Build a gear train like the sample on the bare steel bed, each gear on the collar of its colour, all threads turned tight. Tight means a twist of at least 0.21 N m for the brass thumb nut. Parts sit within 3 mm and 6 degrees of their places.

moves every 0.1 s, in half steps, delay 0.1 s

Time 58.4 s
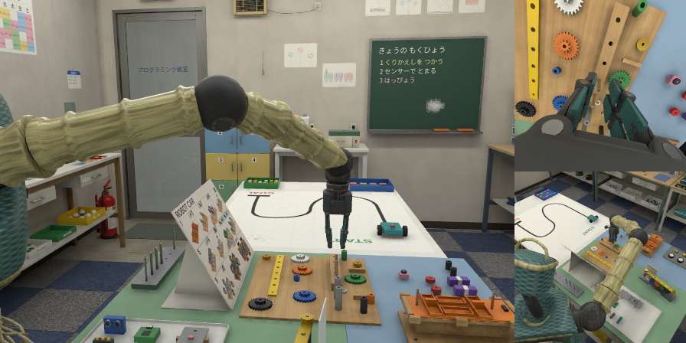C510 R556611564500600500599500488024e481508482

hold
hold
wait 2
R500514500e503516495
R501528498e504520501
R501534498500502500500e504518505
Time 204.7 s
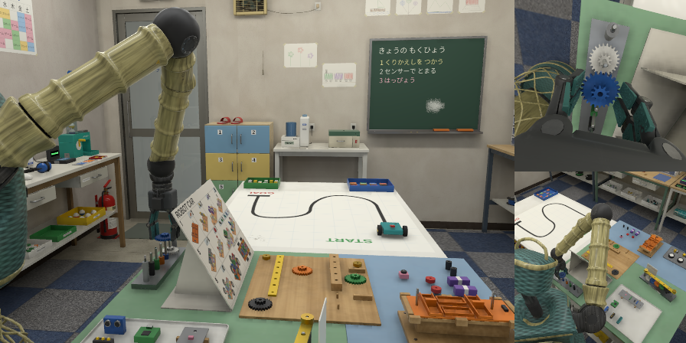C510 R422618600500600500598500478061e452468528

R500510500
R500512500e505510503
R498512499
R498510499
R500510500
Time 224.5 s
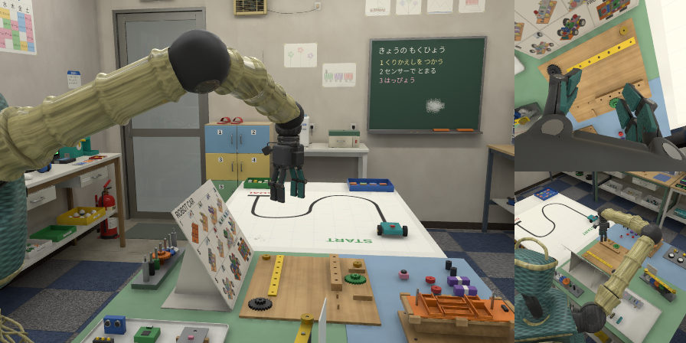C510 R524579569499600500573501569070e474489464

R609570477501478498500
R608574478501482498500e523564534
R607576480499486497500e521568538
R601580481499490497500
R594582481501494496500
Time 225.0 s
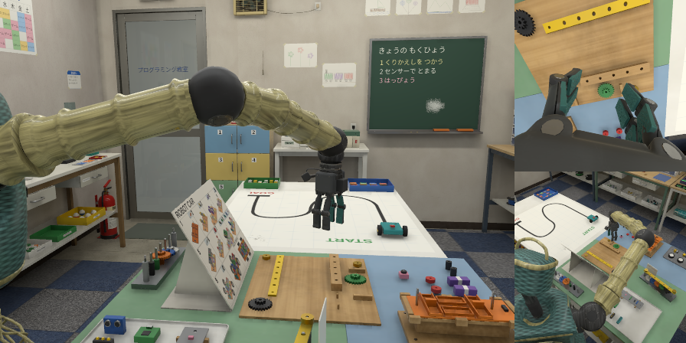C510 R553598563498600500560501580070e480505473

R583582483
R572578485
R553574489
R534570492
R517560497e504546519
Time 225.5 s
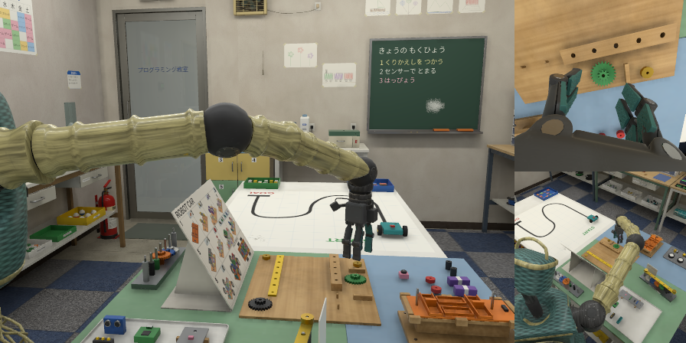C510 R573620559499600500558500581070e483525488

R506550499e504536512
R500536500e502524504
R500522500
R497512501
hold
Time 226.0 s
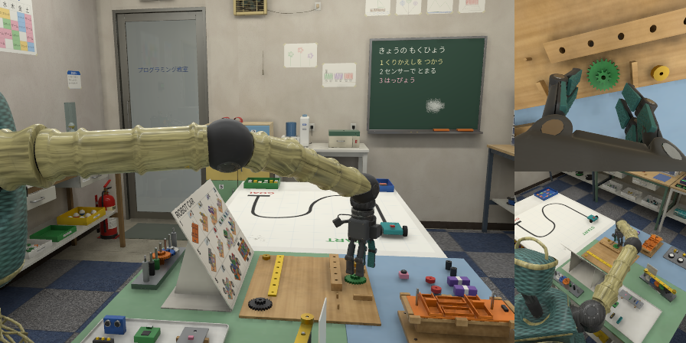C510 R574629559500600500558500581070e484531490

hold
hold
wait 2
R499510502
R499522502
R499528502
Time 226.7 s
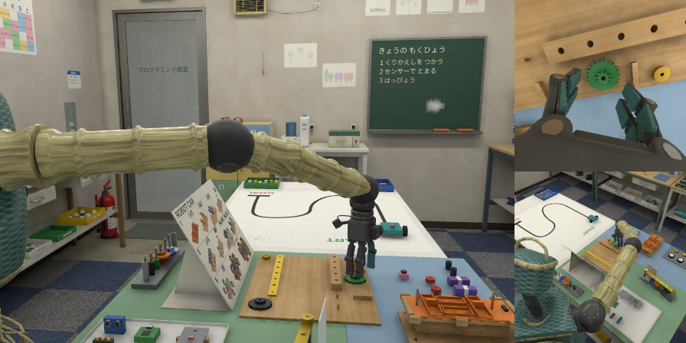C510 R574630559500600500558500581070e484532490

R499526502
R499520502
R499514502
hold
hold
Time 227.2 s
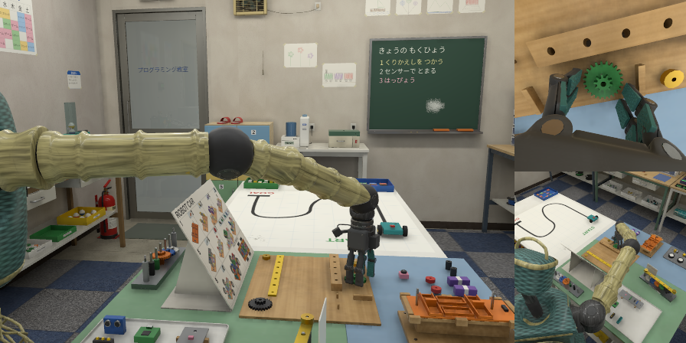C510 R574636559500600500558500581070e484536492

R498498499500500500460
R500500500500500500460
R499500502500500500460
R499500502500500500490
R497500501500500500490
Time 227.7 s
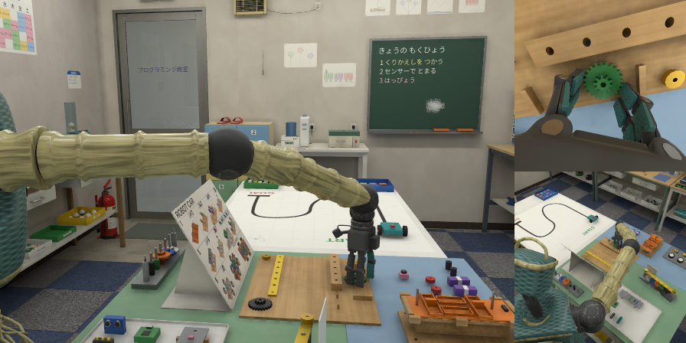C510 R574636559500600500558500581062e484536492

R498500499500500500490
hold
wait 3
R499472502
R496444502
R483422503
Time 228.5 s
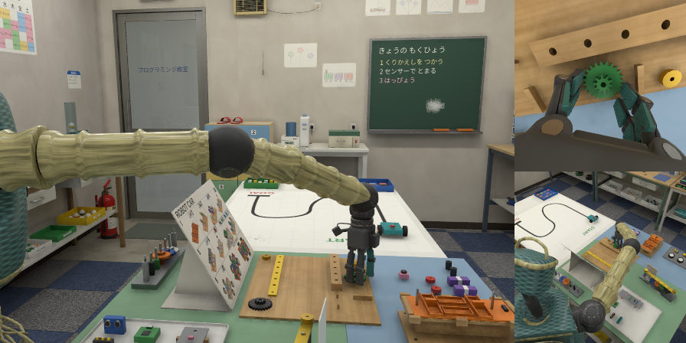C510 R574633559500600500558500581062e484534491

R463418505e499438461
R439410505499504502500e496426445
R421406507499508502500e490418436
R408406508499512502500e486418438
R401410511499514502500e483426443
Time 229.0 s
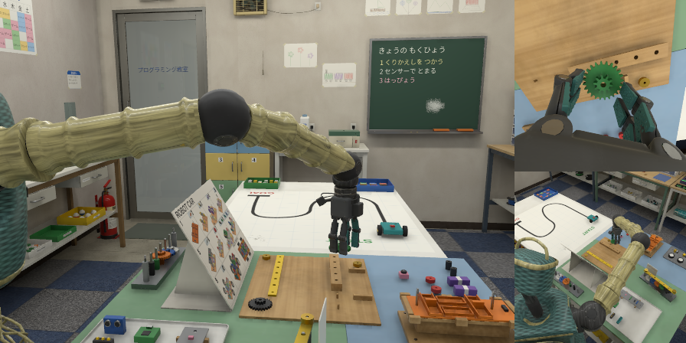C510 R559610561501600500562499579062e482515478

R399416512501518503500
R397420511499522504500
R395422510499524504500
R394422511499526502500e477442463
R391426512499528502500e477448466
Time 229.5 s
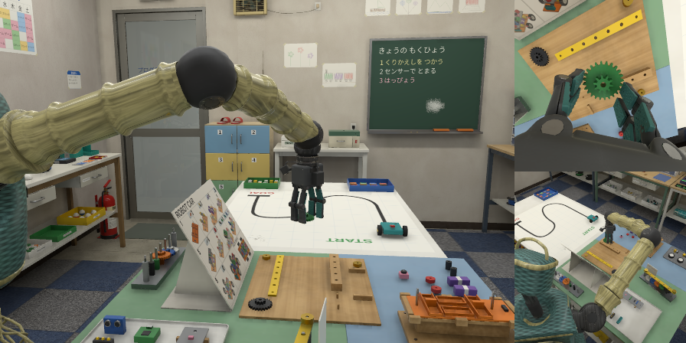C510 R532588563501600500575499566062e477496464

R390430514499530502500e476448472
R387434514499530504500e474448478
R386434513499532504500e472448481
R384438512499532502500e472450484
R381442512499532502500e472450488
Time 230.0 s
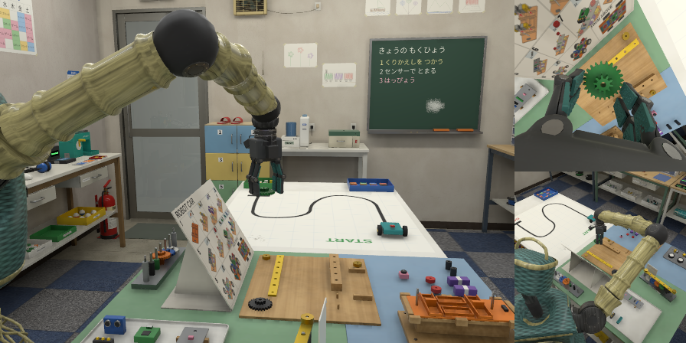C510 R502570566501600500591499542062e469481456

R380448514499532502500e472450496
R377452515499530502500
R376458514501528503500
R373466514501528503500e469452511
R373476514498526503500e471454519
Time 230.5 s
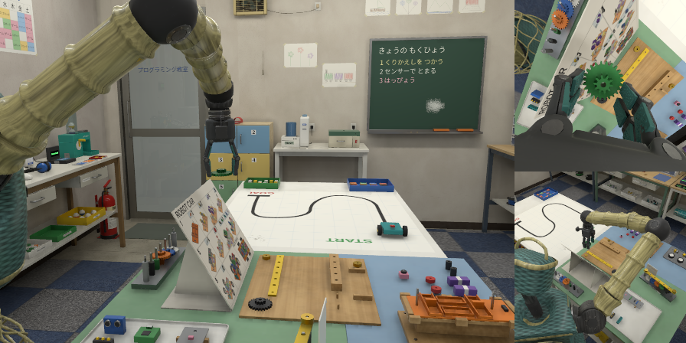C510 R466557570501600500599499512062e459464455

R373488514499524502500e472454527
R372504516501522503500e474456536
R375524515501518503500e477462545
R387550511501514503500e484472557
R404572511501512503500e492482567
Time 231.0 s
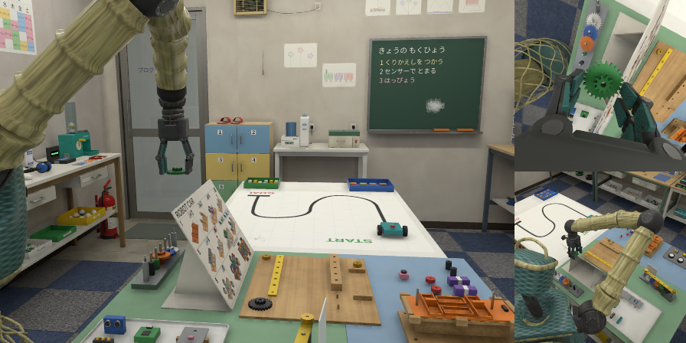C510 R436559573501600500600499495062e453454463

R425590508501508503500e503498574
R443600506e510510579
R463602505e514518577
R478598504e516524570
R487592501e517528564
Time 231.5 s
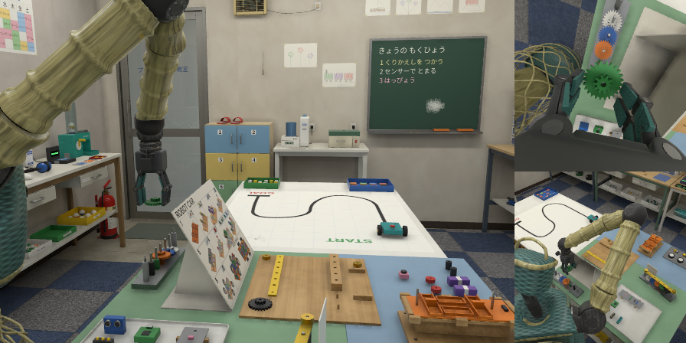C510 R420584575500600499600500491062e453453483

R493584500e515528558
R497574501e513528552
R499566502e512528547
R500558500e508524542
R500548500e507522536
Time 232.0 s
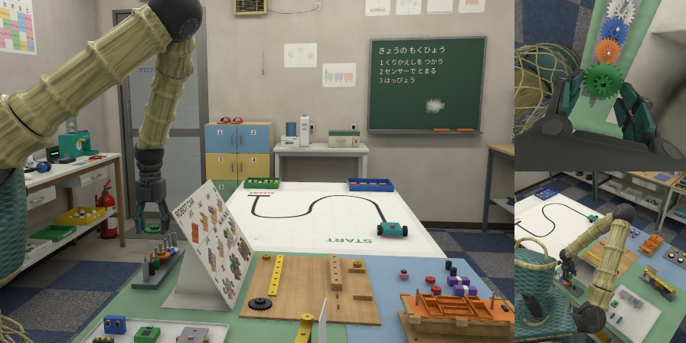C510 R419606575500600500600500491062e458462501

R500538500e506518528
R498532499e504516522
R498522499
R500514500
hold
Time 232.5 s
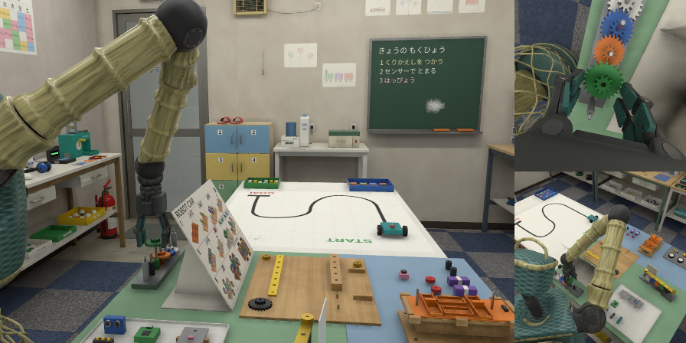C510 R419614575500600500600500491062e459466506

hold
R498500499
hold
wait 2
R499502502
R500506500
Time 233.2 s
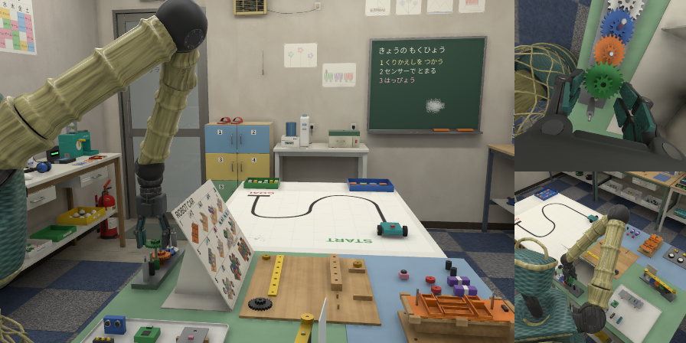C510 R419615575500600500600500491062e459466507

R500510500
R500512500
R500510500
R500510500
R499510502
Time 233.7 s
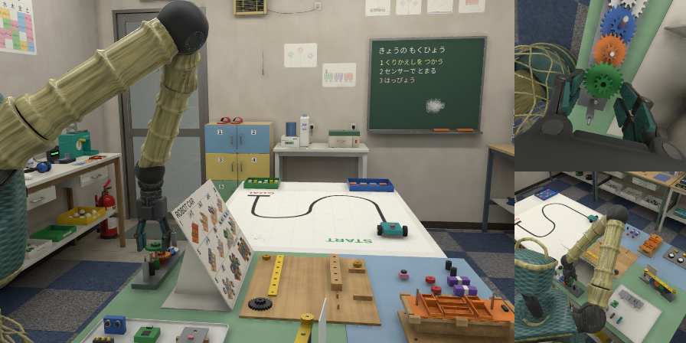C510 R419617575500600500600500491062e459468509

R499510502
R500510500
R498512499e506510506
R498512499e506510506
R500510500e503508507
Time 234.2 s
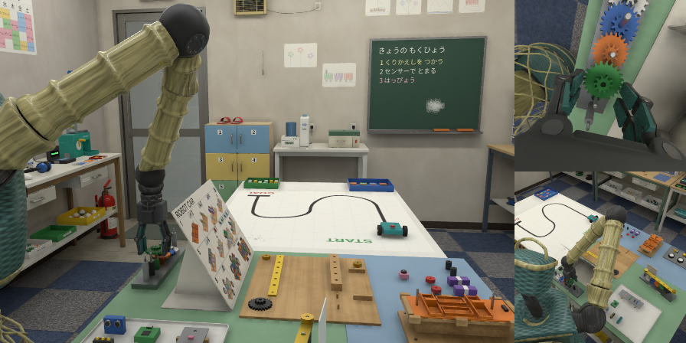C510 R419621575500600500600500491062e460470511

R499510502e502506508
R499510502e502508508
R500510500
R500512500
R500512500
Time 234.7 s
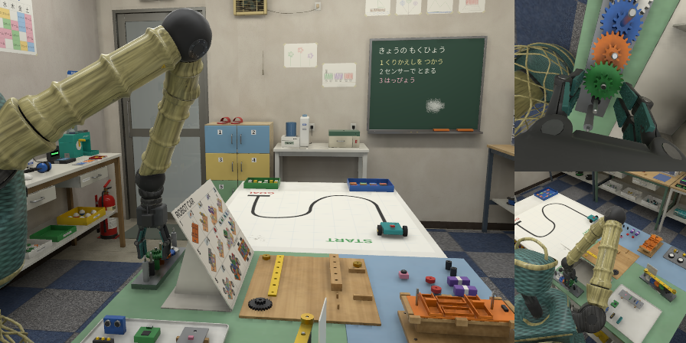C510 R419623575500600500600500491062e461472513

R500510500
R500510500
R500510500
hold
hold
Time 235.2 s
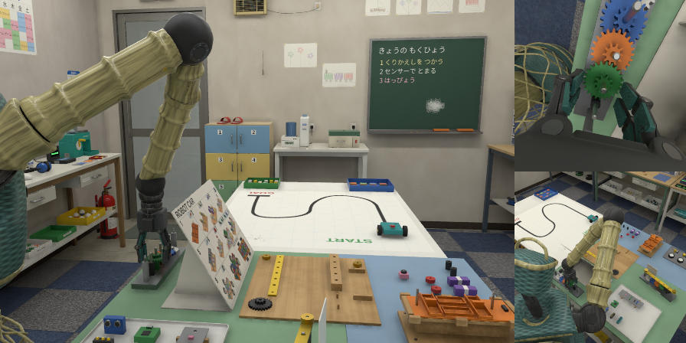C510 R419626575500600500600500491062e461473515

R500500500
hold
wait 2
R499500502500500500513
hold
hold
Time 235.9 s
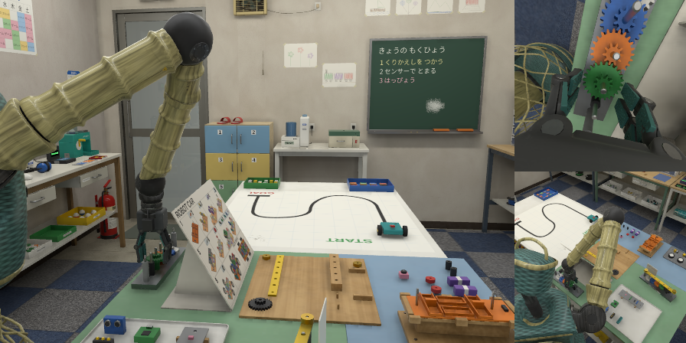C510 R419626575500600500600500491076e461473515

hold
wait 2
R500472500
R500442500e489464462
R501408498e485448435
R501388498e482442418
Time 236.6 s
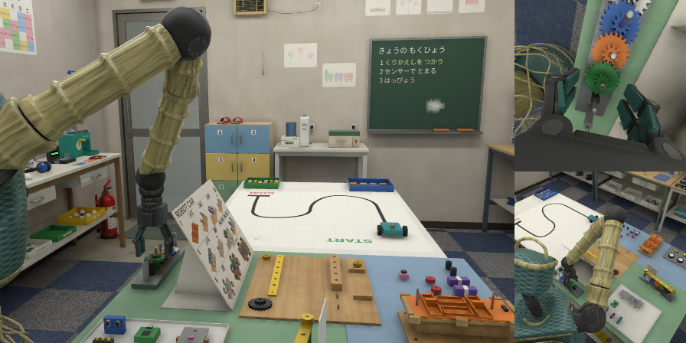C510 R419618575500600500600500491075e459466507

R504374498e481444406
R508372496497502501503e480452400
R516374491e479460397
R522374486e480468396
R532376481500500500500e483476392
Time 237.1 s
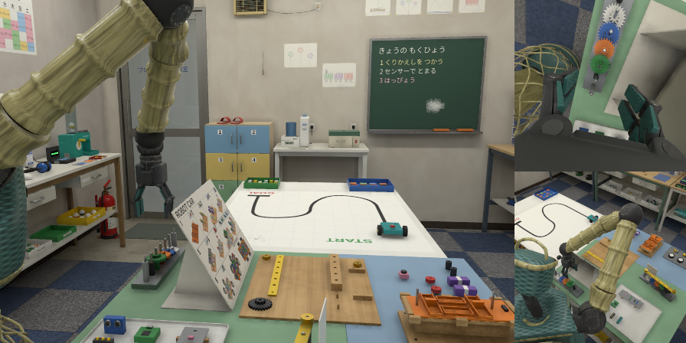C510 R421587573500600500599500490078e454455485

R543382476e484486394
R557394466e487500393
R569408457497502501500e490512395
R585432448497504501500e497524400
R596458442e503534406
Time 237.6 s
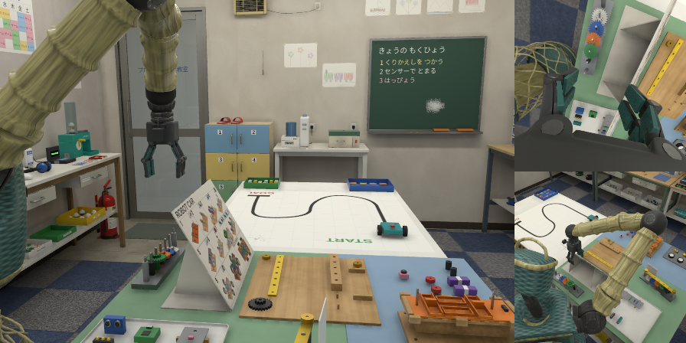C510 R437555564500600501599500489078e450455450

R603488436498502499500e509544415
R606514434e515554423
R604538434498502499500e517558435
R600556437e518558444
R595570440e518558454
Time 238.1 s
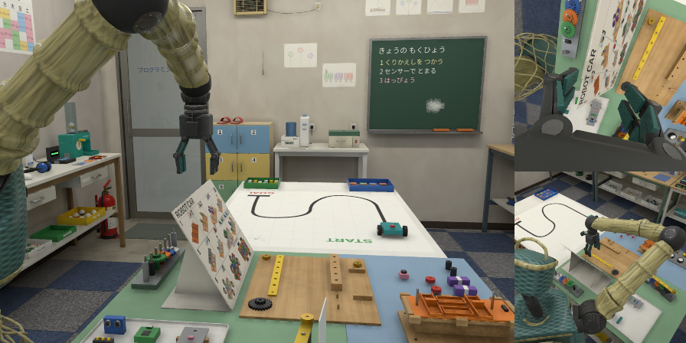C510 R461555548499600501599501488078e453466432

R588580443498502496500e518558462
R580588448e519558472
R574596453498502499500e520556480
R569602457e520552484
R563610460499502497500e520550492
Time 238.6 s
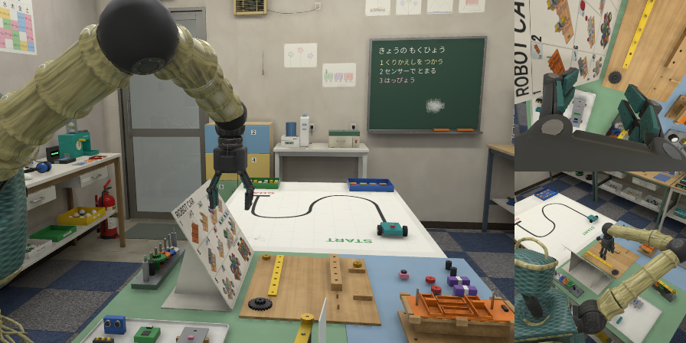C510 R486580533499600500599501486078e459485422

R553614463e522548500
R544614469e523544508
R535610476e523538515
R525604483e523534520
R515592488e522530522
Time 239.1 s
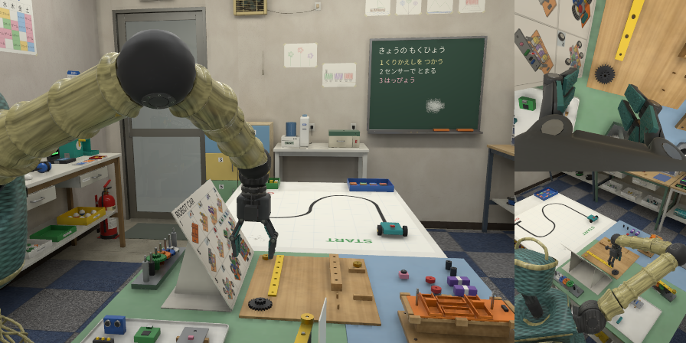C510 R499609525499600500599501485078e466496425

R507578493e519524522
R502564497e516518520
R498550499e512514518
R498534499e508512513
R498522499e506510506
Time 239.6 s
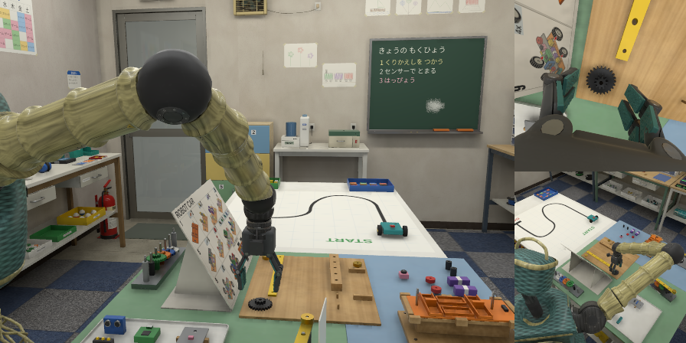C510 R500627523500600500599500485078e470501430

R500510500
R500504500
hold
hold
hold
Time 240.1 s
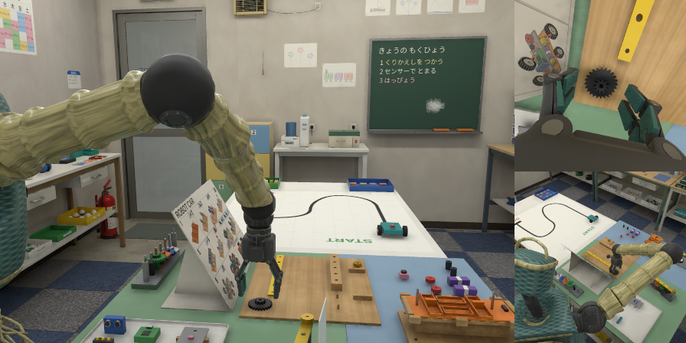C510 R500629523500600500599500485078e470502430

R500510500
R503522499
R503526499
R500522500
R498518499
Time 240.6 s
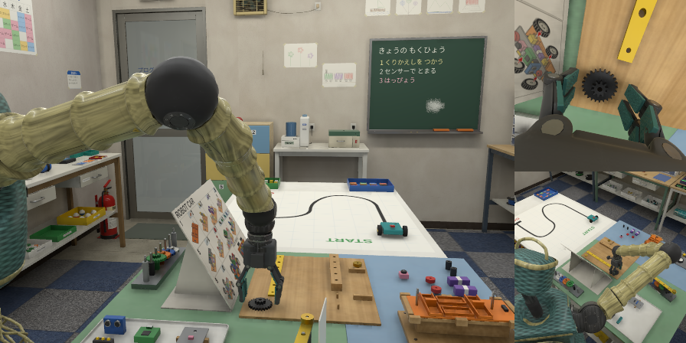C510 R501635523500600500599500485078e471503433

R497514501
hold
hold
hold
R500500500500502500460
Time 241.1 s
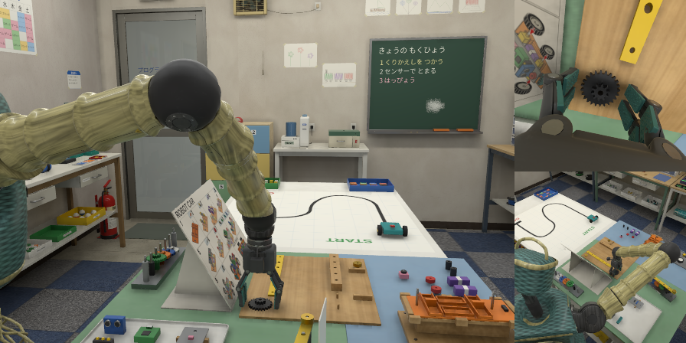C510 R501637523500600500599500485078e472504434

R500500500500502500460
R499500502500500500460
R499498502500498500490
R499498502500500500490
R500498500500500500490
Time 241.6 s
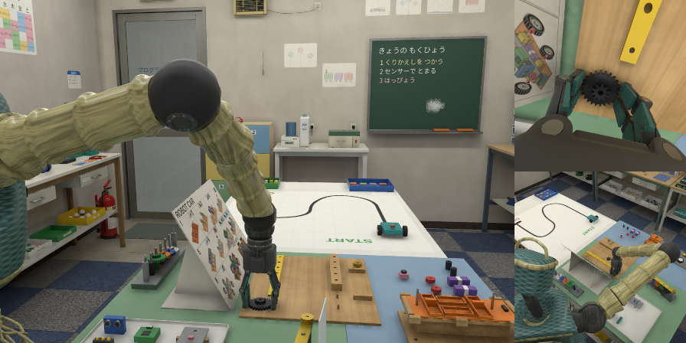C510 R501637523500600500599500485061e472504434

hold
hold
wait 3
R497470501e492494483
R496436502e484484470
R492402504e475470462
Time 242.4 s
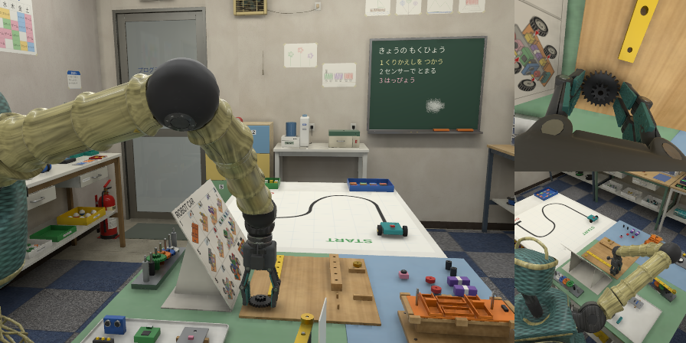C510 R501630523500600500599500485061e470502430

R488382507e469460460
R479370513e468458465
R470370516497502501500e470458473
R461374522e473456482
R453378527e475454491
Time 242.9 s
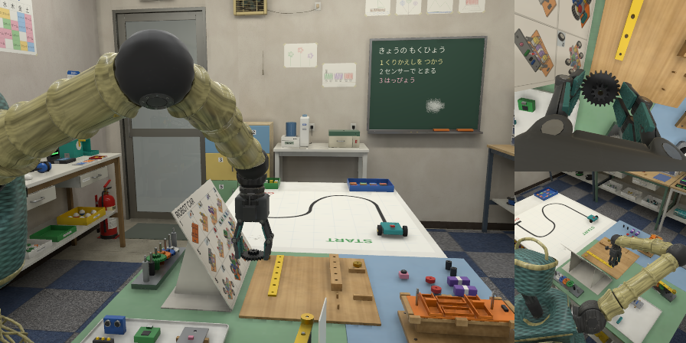C510 R496600526501600500599499484061e463494422

R442384533e477450499
R431390538499502502500e478448507
R424398543e479444517
R416406547e481440526
R407418553e481438536
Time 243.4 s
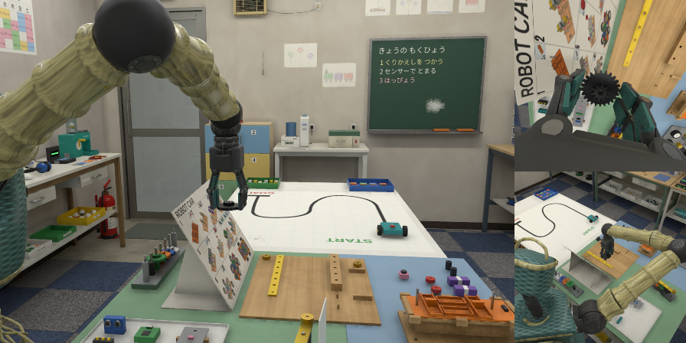C510 R476568536501600500599499483061e456477423

R397432557501502503500e483438544
R391448560e483438554
R387464562e484438564
R383486564e488442576
R383508564501502503500e492448588
